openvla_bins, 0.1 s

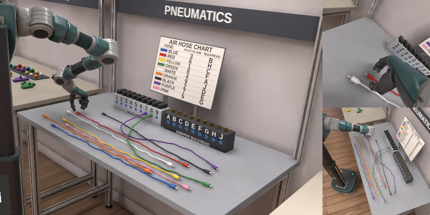R -450 3 1992, -5 94 33, 68 -21 70, 38, tips 15 20 124, 24 73 125, 6 73 125, -10 40 66, -21 39 60. Base. Camera 714, 6 -94 -32

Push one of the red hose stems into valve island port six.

128 132 130 128 128 128 80 128 128 128 128 128 128 128 127 128 128 128 128 128 128 128 128 128 128
